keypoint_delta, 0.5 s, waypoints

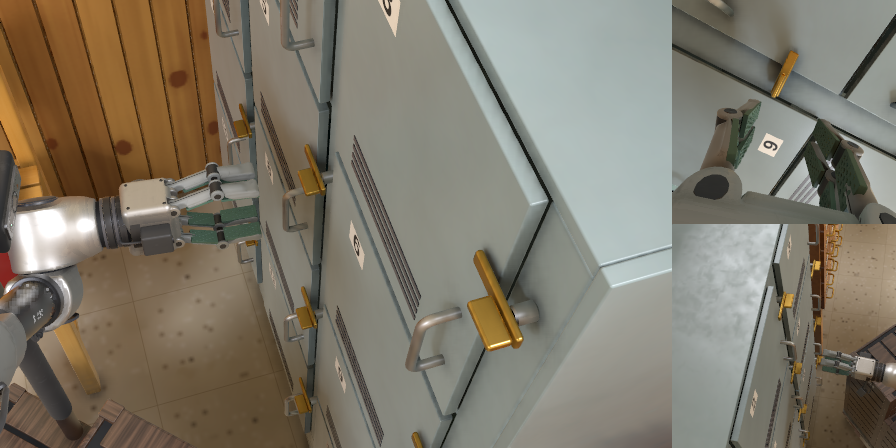R -70 966 619, 98 2 21, -2 -98 18, 64. Camera 2215, 4 85 52, 100 -4 0

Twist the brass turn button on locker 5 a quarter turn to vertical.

R573529536491461541495534511
